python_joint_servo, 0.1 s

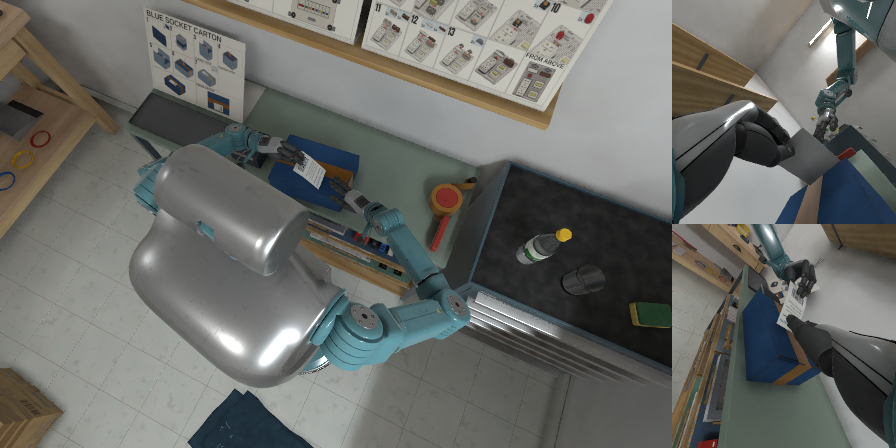R joints 43 34 -77 102 59 -32 -13, 377 0 967, 7 23 -97, 29 92 24, 30, tips 56 104 74, 27 144 96, 5 154 102. L joints 5 44 -20 81 -31 68 68, 379 208 1043, 25 -83 -50, -15 48 -86, 0, tips 16 -45 123, 20 -56 124, 5 -56 124. Torso joints 477. Base. Camera -10 -244 2072, 27 21 -94, 60 -80 -1
right.servo_j([0.758, 0.595, -1.338, 1.773, 1.026, -0.565, -0.231])
right.gripper.move(0.030)
right.move_thumb(0.056, 0.104, 0.074)
right.move_index(0.027, 0.144, 0.096)
right.move_middle(0.005, 0.154, 0.102)
left.servo_j([0.081, 0.762, -0.354, 1.413, -0.534, 1.188, 1.189])
left.gripper.move(0.000)
left.move_thumb(0.016, -0.045, 0.123)
left.move_index(0.020, -0.056, 0.124)
left.move_middle(0.005, -0.056, 0.124)
torso.move(0.477)
base.move(0.000, 0.000, 0.000)

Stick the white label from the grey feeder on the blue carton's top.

right.servo_j([0.747, 0.570, -1.343, 1.745, 1.013, -0.553, -0.234])
right.move_index(0.027, 0.143, 0.097)
right.move_middle(0.005, 0.153, 0.102)
left.servo_j([0.096, 0.725, -0.371, 1.329, -0.543, 1.226, 1.142])
left.move_thumb(0.017, -0.055, 0.119)
left.move_index(0.020, -0.050, 0.121)
left.move_middle(0.004, -0.053, 0.123)
